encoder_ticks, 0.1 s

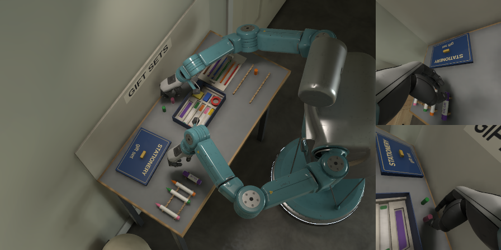R joints 86 21 -59 77 43 -78 37, 699 -117 56, 0 0 -100, 99 14 0, 13, tips 15 27 125, 16 66 125, 6 44 75. L joints 111 32 -89 88 70 -89 70, 626 177 95, -21 -1 -98, -94 -28 20, 18, tips 15 -30 125, 23 -63 125, 6 -64 126. Torso joints 163. Base. Camera 454 780 1799, 9 -40 -91, -100 -7 -7
3028,2284,1381,2920,2536,1155,2474,13,15,27,125,16,66,125,6,44,75,3310,2414,1037,3046,2840,1038,2848,18,15,-30,125,23,-63,125,6,-64,126,163,0,0,2048

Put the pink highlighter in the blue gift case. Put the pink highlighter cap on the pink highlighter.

3027,2285,1382,2919,2537,1157,2473,13,15,27,125,15,67,125,6,43,74,3296,2470,1026,3041,2779,1027,2948,18,15,-30,125,23,-63,125,6,-64,126,164,0,0,2048
